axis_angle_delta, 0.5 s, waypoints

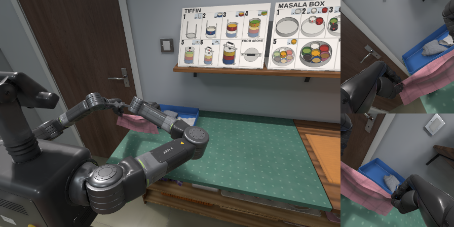R 579 -110 943, 25 -1 -97, 97 0 25, 0, tips 15 33 124, 23 45 124, 4 45 125, -13 47 122, -28 49 109. L 579 88 943, 25 0 -97, -97 0 -25, 0, tips 17 -35 124, 22 -50 125, 4 -49 126, -13 -47 122, -27 -49 110. Base. Camera -175 -486 1509, 79 28 -55, 29 -96 -7

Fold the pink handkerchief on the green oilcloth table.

right position: 0.1 -0.4 -0.1; rotation: 0.99 0.09 0.10 0.4; gripper: 0.0; thumb: 0.1 1.9 -0.7; index: -0.3 -0.8 -0.4; middle: 0.1 -0.4 -0.2; ring: 0.0 0.0 0.0; little: 0.0 0.0 0.0
left position: 0.1 -0.4 0.0; rotation: 0.99 0.09 0.14 0.3; thumb: 0.0 -2.0 -0.7; index: -0.2 1.2 -0.5; middle: 0.1 0.8 -0.4; ring: 0.0 0.0 0.0; little: 0.0 0.0 0.0
base: 0.0 0.2 0.1
